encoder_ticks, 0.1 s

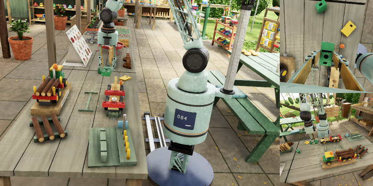R joints 91 24 128 0 27 71, 23 -565 127, 0 -1 -100, -32 95 -1, 55. Torso joints 34. Base. Camera 1509 122 667, -88 -26 -40, -32 95 7
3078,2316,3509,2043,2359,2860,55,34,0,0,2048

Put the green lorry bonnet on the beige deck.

3054,2264,3511,2046,2415,2869,45,34,0,0,2048
